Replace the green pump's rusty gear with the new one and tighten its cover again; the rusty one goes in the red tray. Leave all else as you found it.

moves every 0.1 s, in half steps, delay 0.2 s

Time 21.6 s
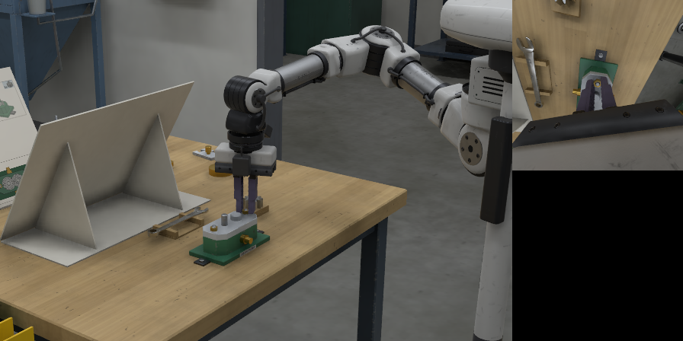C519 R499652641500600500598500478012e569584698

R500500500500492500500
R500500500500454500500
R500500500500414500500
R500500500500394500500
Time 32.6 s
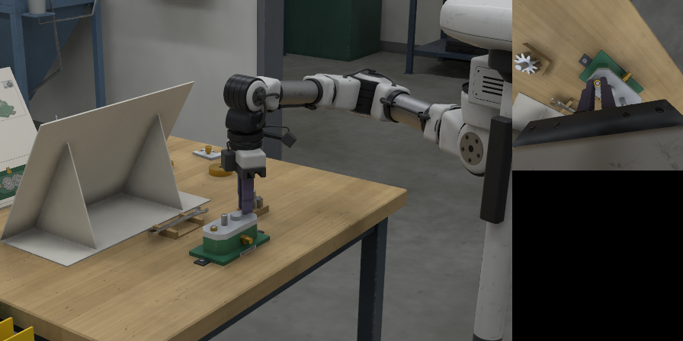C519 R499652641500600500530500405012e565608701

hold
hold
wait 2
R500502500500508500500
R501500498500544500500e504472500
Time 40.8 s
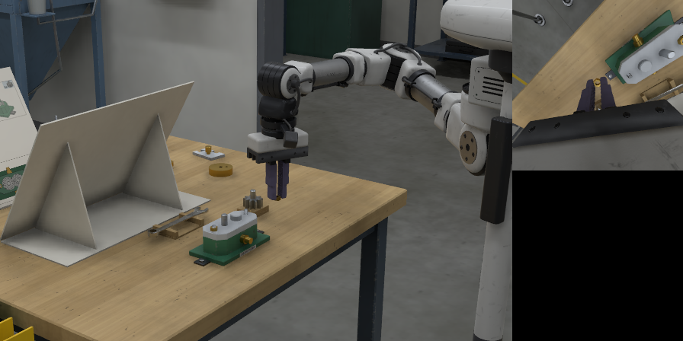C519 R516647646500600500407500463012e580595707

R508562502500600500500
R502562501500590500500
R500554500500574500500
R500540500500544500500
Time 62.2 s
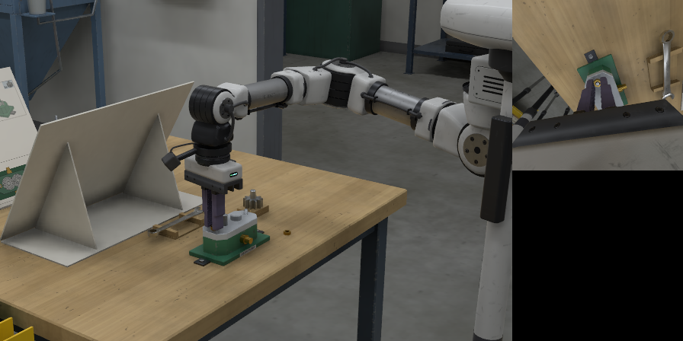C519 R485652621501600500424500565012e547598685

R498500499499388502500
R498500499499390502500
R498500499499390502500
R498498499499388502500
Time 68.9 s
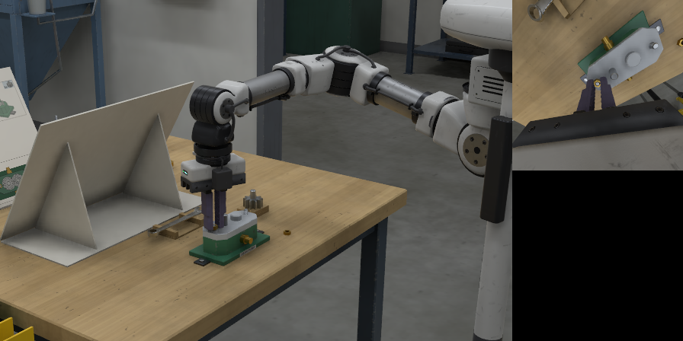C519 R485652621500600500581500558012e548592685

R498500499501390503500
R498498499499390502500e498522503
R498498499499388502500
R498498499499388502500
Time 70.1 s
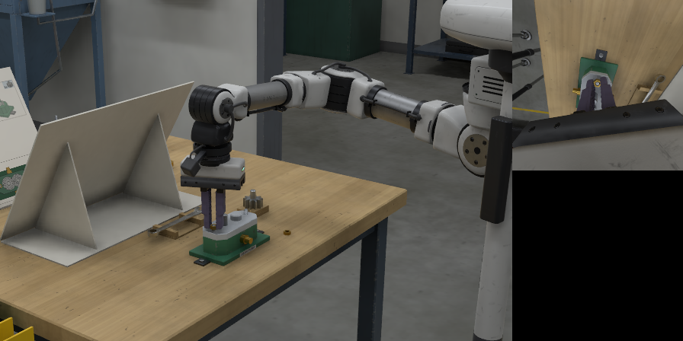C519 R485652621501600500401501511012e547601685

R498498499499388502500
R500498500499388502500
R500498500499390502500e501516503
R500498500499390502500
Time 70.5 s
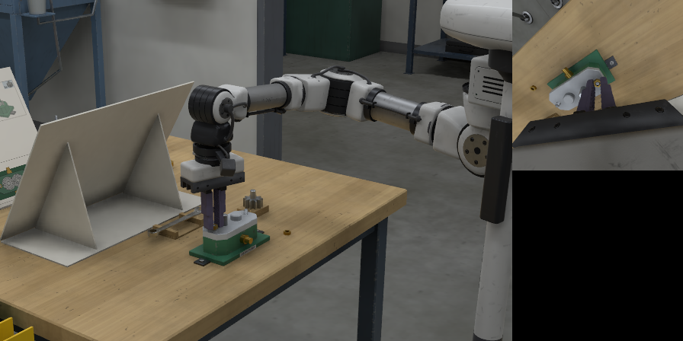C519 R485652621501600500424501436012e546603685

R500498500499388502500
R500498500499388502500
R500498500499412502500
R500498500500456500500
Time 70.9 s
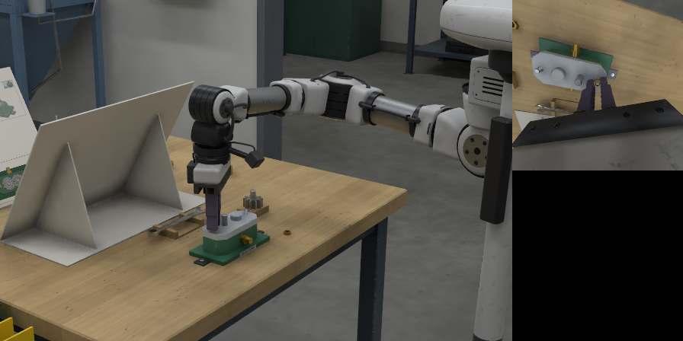C519 R484652621501600500493500400012e546606685

R500498500500488500500
hold
hold
R500498500500500500510
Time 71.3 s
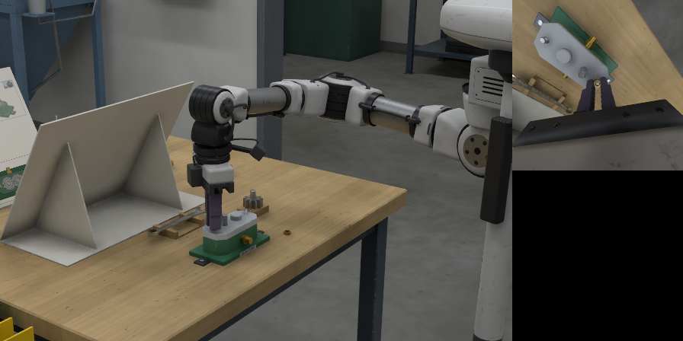C519 R484652621500600500533500406012e546606685

R500498500500500500507
hold
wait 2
R500502500
R500502500500524500500
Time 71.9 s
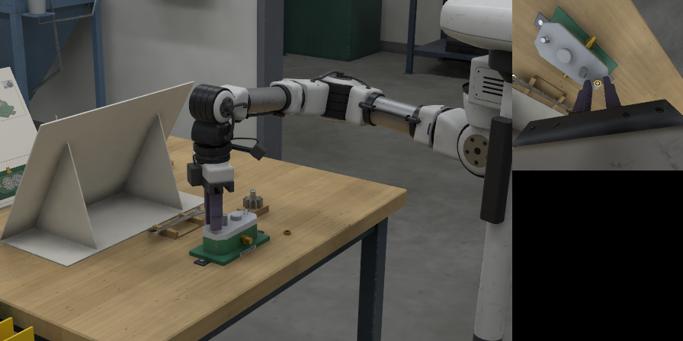C519 R484652621500600500533500406019e546606685

R500500500500568500500
R500500500500600500500
R500500500500610500500
R500500500498610499500e500498500
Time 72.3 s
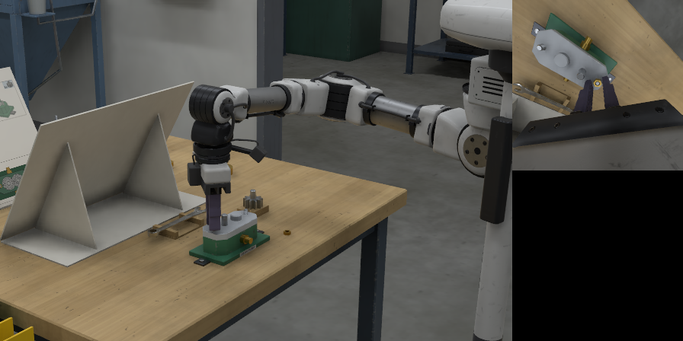C519 R484652621500600500512500401019e546605685

R500500500498610499500
R500500500500612500500
R500500500500612500500
R500500500500610500500
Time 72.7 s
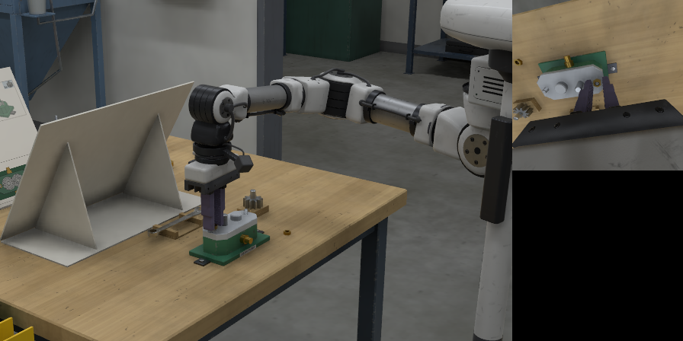C519 R484652621500600500437500422019e546604685

R502500501498610499500e502496501
R500500500498612499500
R500500500500612500500
R500500500500610500500
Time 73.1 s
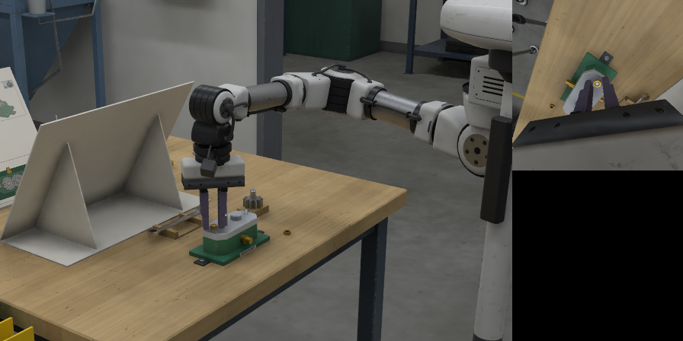C519 R484652621500600500400500491019e547602686

R500498500500610500500
R500500500498612499500
R500500500498612499500e502494501
R500500500500610500500
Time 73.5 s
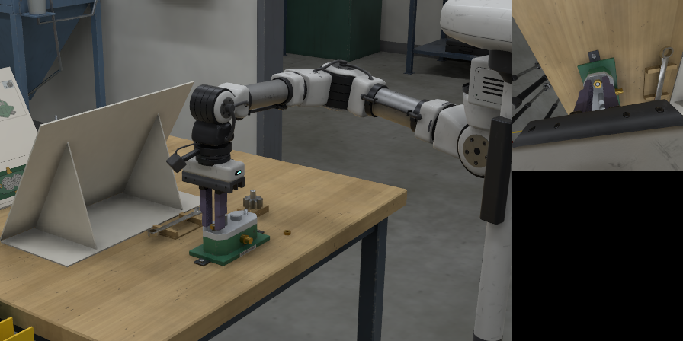C519 R484652621500600500425500566019e547599686

R500500500501610498500
R500500500501612498500
R500500500500612500500
R500500500500610500500
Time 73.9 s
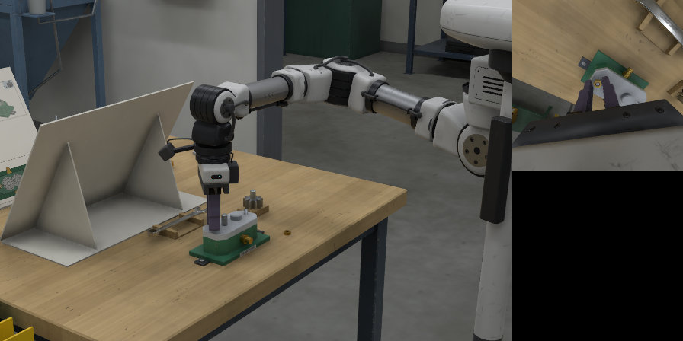C519 R484652621500600500495500600019e548597685

R500500500498610499500
R500500500498612499500e503488499
R500500500500612500500
R500500500500610500500
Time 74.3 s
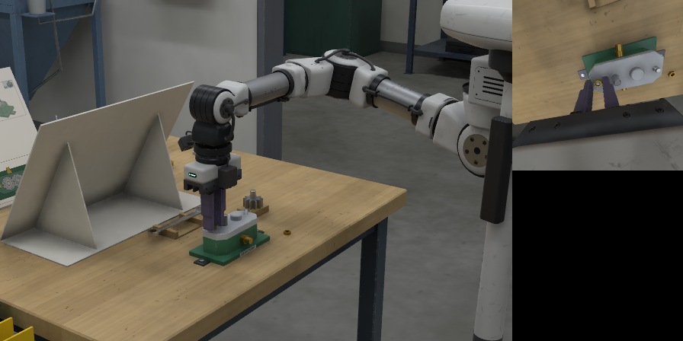C519 R484652621500600500569500573019e548593685

R500500500500610500500
R500500500498588499500
R500500500498546499500
R500500500
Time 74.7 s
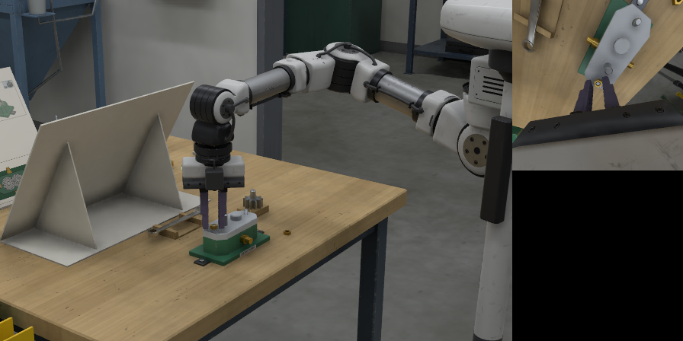C519 R484652621499600500600501501019e549589684

hold
R500500500500498500481
hold
R500500500
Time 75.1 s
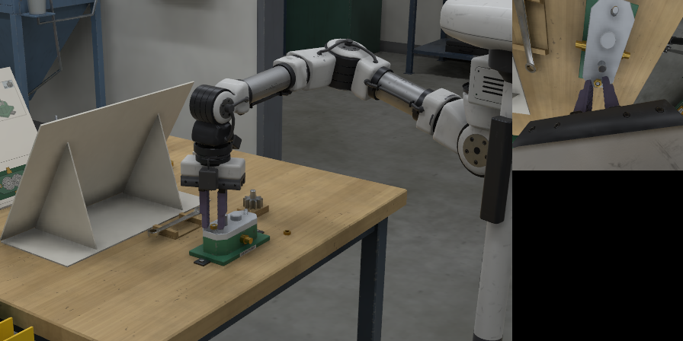C519 R484652621500600500598500480019e549588684

hold
hold
hold
R500500500502476501500
R500500500502434501500
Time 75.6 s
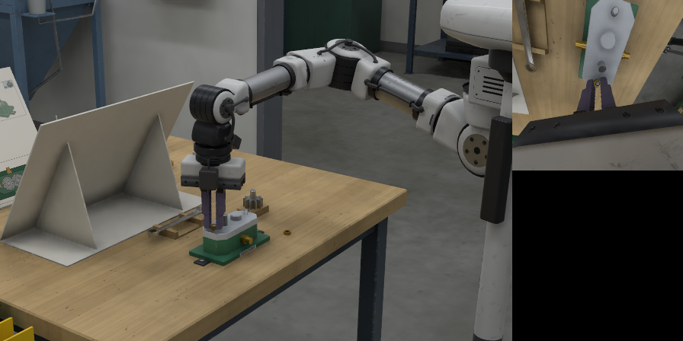C519 R485652621500600500598500481012e549588684

R500500500500404500500
R500500500500392500500
R500500500502390501500e495526504
R500500500501390503500
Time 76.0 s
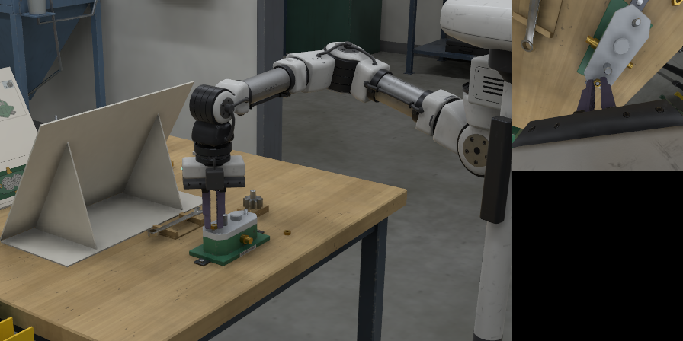C519 R485652621500600500598500521012e549590684

R498500499499392502500
R498500499499392502500
R498500499499390502500
R498500499499390502500
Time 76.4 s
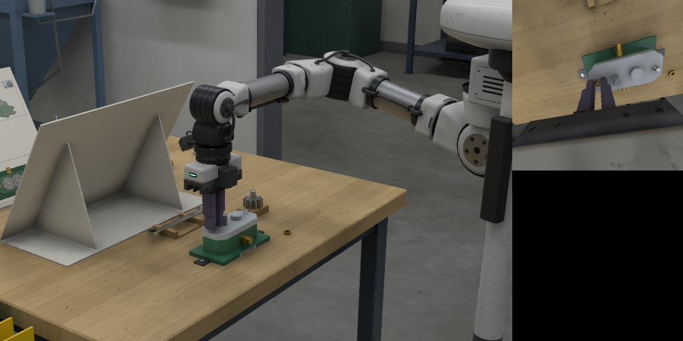C519 R485652621500600500554500584012e548595685

R498498499499392502500
R498498499499392502500
R498498499499390502500
R498498499499390502500
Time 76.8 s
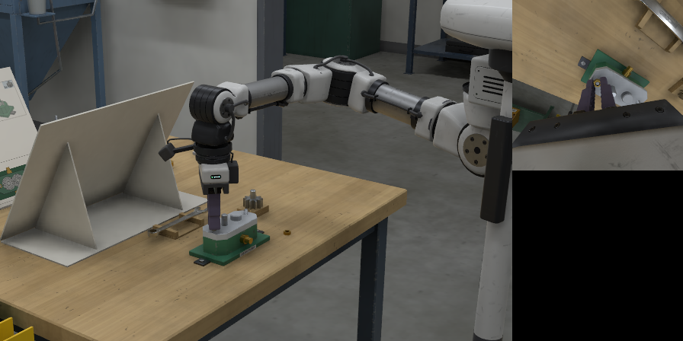C519 R485652621501600500478500598012e547598685

R498498499499390502500
R498498499499390502500
R498498499499390502500
R498498499499392502500
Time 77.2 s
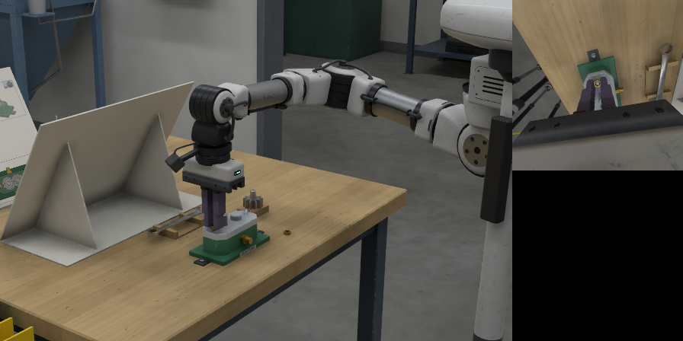C519 R485652621501600500415500553012e547600685

R498498499499392502500e499518502
R498498499500390500500
R498498499500390500500
R500498500499390502500
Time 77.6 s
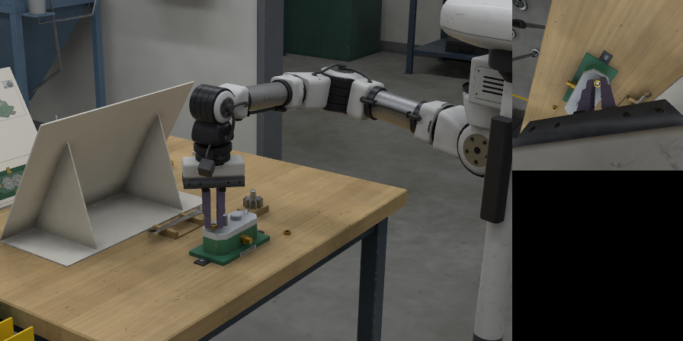C519 R485652621500600500403500477012e547603686

R500498500499392502500
R500498500500392500500
R500496500500414500500
R501492498500456500500
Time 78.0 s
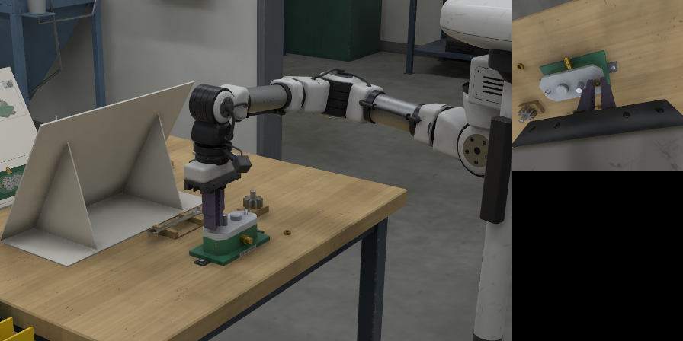C519 R484652621500600500448500414012e546605685

R501490498
R500492500
R500498500500500500500
hold
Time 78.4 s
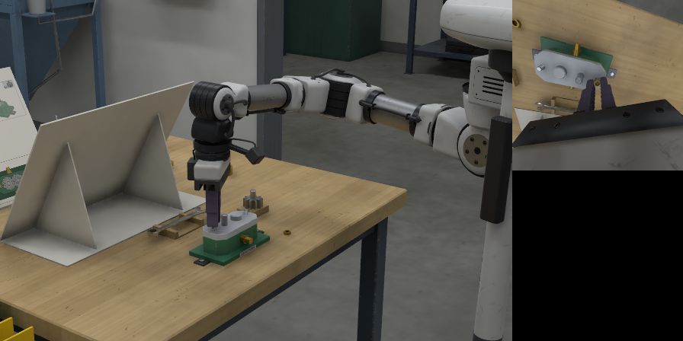C519 R485650621500600500485500401012e546604685

hold
R488484497500534500500
R474470496500570500500
R454476491500592500500
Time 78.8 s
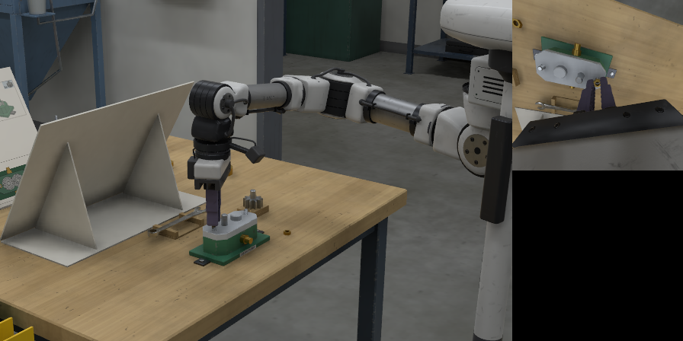C519 R484650621500600500483500401012e546604685

R439494489500602500500e468492457
R431504486500606500500
R433510487500608500500
R443518489499608502500
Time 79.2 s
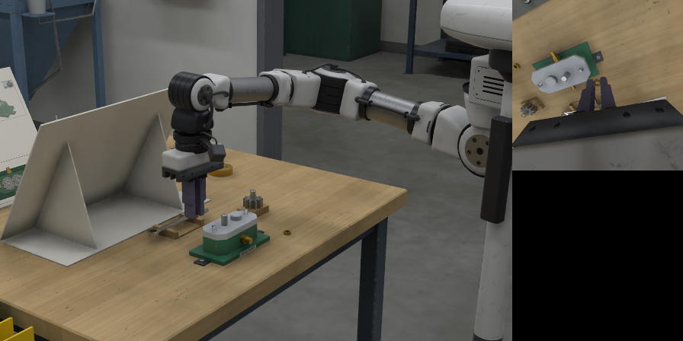C519 R474646619501600500425501434012e542601679

R459534491499608502500
R474550496500608500500
R488562497500606500500
R496564500500598500500
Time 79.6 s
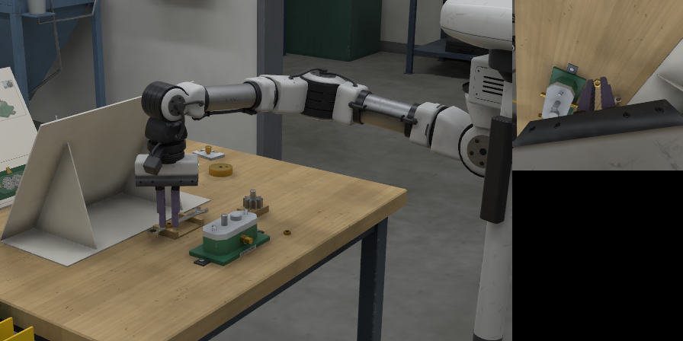C519 R463651617500600500400500507012e536601671

R500558500500584500500
R500544500500552500500
R500528500500520500500
R502514501
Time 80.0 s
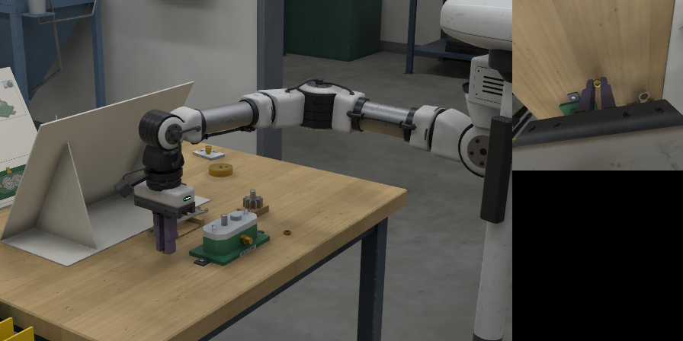C519 R463664617500600500425500566012e535606670

hold
R500500500
hold
R500500500500500500510
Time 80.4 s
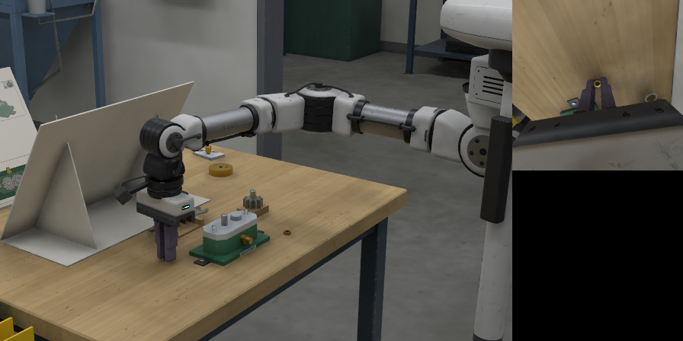C519 R463666617500600500428500569012e535608671

hold
hold
hold
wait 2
R500494500499502502500
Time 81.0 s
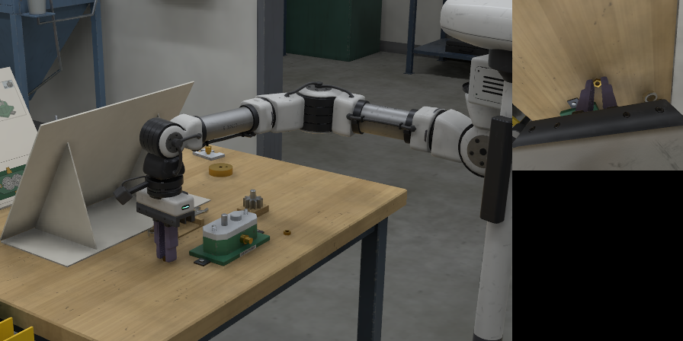C519 R463666617500600500428500569022e535608671

R498468499494514506500e505494510
R497438498489528510500e516486524
R495414497484546518500
R497406498482560526500
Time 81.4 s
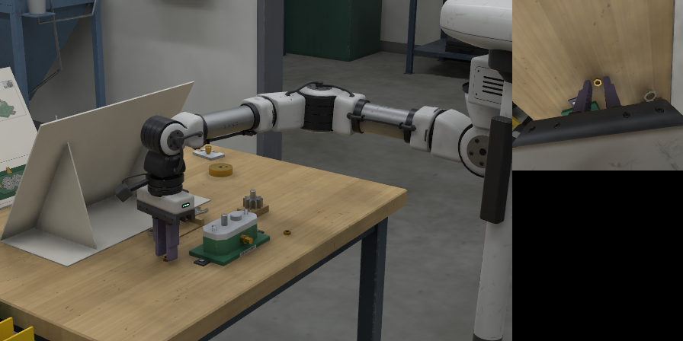C519 R462664617498600498430500572022e536607672

R512418507484566530500
R531438519488568532507
R553464532491568534500
R571482541494568536500
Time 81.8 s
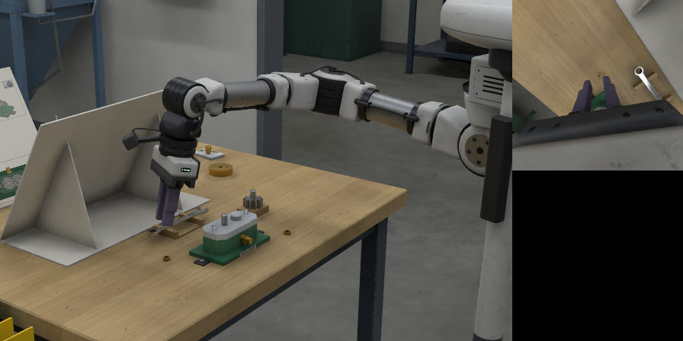C519 R463646617479597492463500593022e543601681

R580492549500568535500e568478557
R584494551503568534500
R586496552508568533500
R582498550512564531500
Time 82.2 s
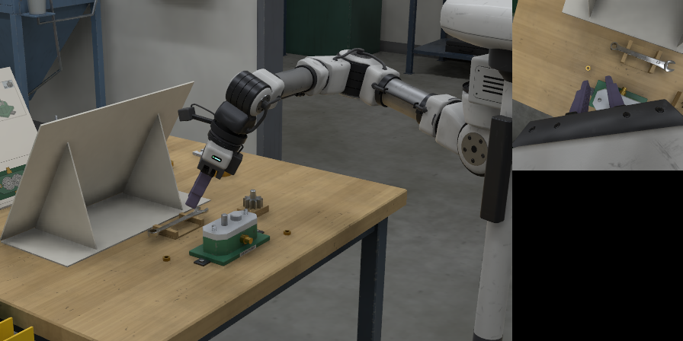C519 R476640625452588506512499599029e558594694

R557506537512550523500
R529518522511534513500
R509526508506518506500
R503522502502508501500
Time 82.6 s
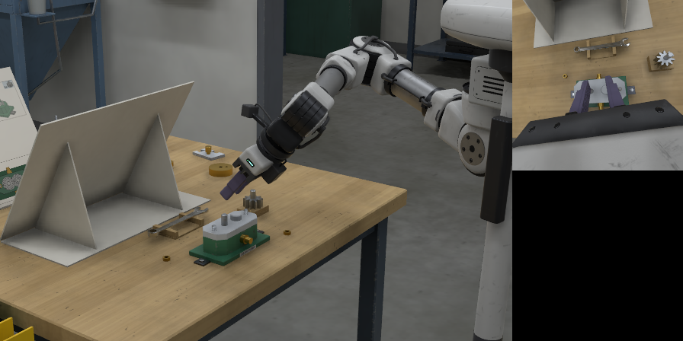C519 R492640635443574535553501585029e563588696

R502514501
hold
hold
hold
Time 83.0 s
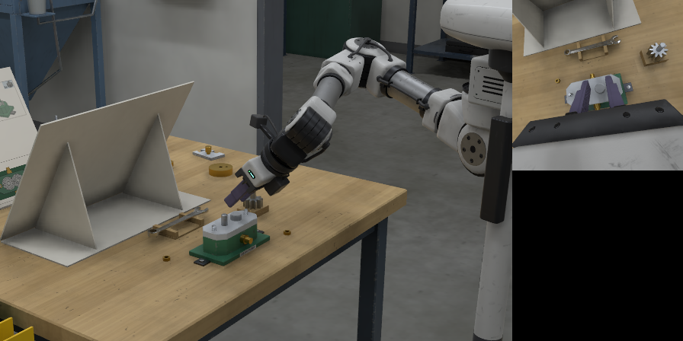C519 R494644636444572541560501580029e560589694

R498510499
R498520499
R498524499
R500522500
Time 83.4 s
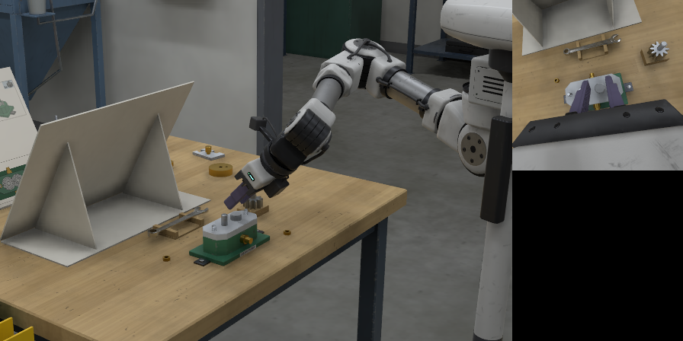C519 R493646636444572541560500580029e560590694

R500520500
R500518500
hold
R500504500
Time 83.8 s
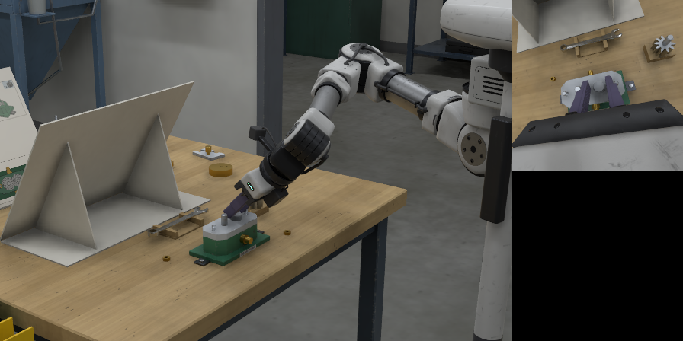C519 R493650635444572541560500580029e558592694

hold
R500500500500500500471
hold
hold
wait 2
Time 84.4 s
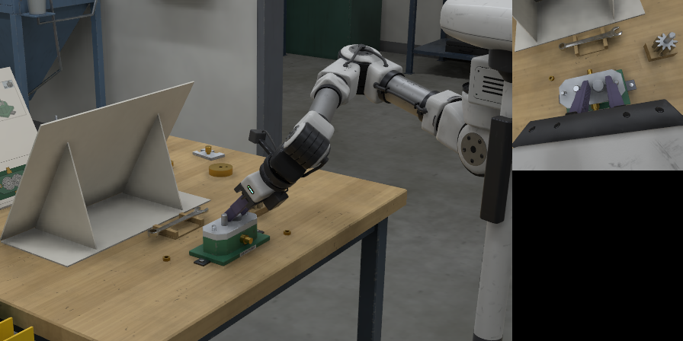C519 R493651636444572541560500580024e558593694

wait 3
R500486500
R500470500
R500462500
R500460500
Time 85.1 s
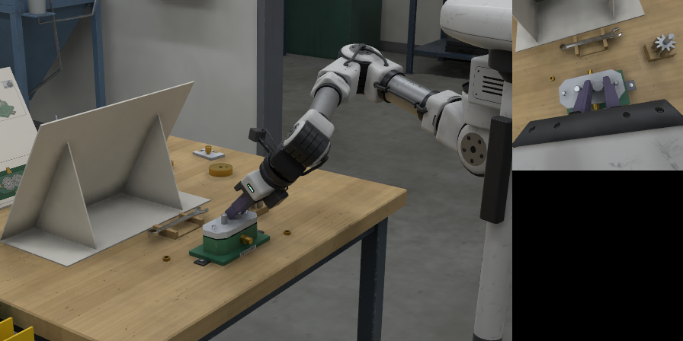C519 R493649635444572541560500580021e558592694

R500458500
R496456491
R480466460
R461482425
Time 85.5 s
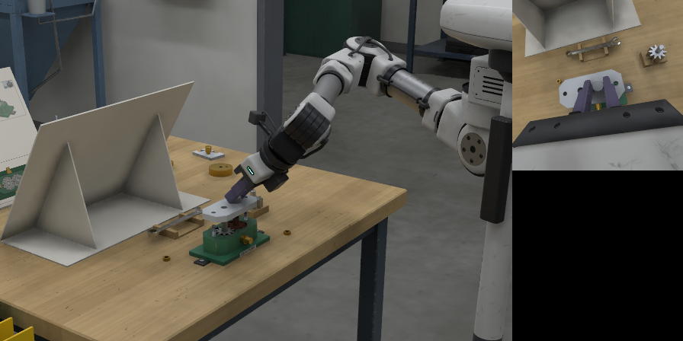C519 R493641635444572541560500580021e560589694

R451494407
R450500402
R451502403
R451504403
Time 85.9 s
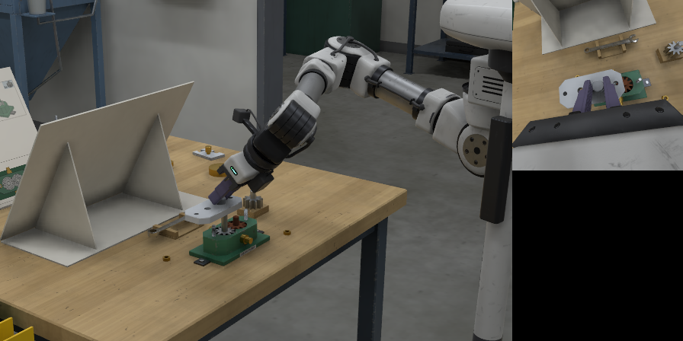C519 R485638620445572542560500580021e549586683

R451516407
R456534415
R470564442
R484586469
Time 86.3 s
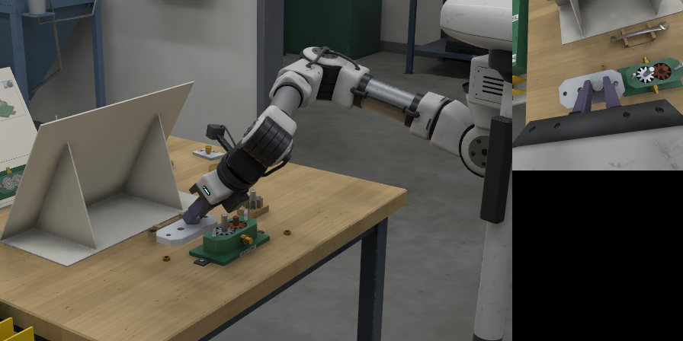C519 R474640601445572542560500580021e535588664

R495584490
R499566497
R502544501
R502528501
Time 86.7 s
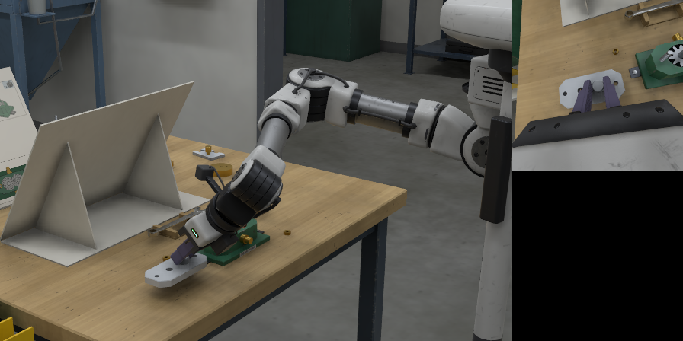C519 R471656595444572542560500580021e530597655

hold
hold
R500498500
hold
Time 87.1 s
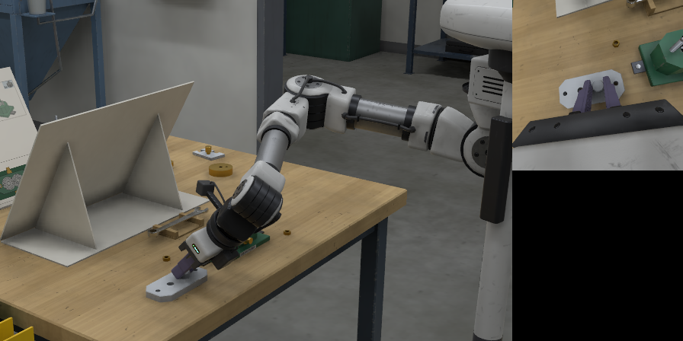C519 R471662595444572541560500580021e529600655

R500500500500500500510
R500500500500500500508
hold
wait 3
R500496500
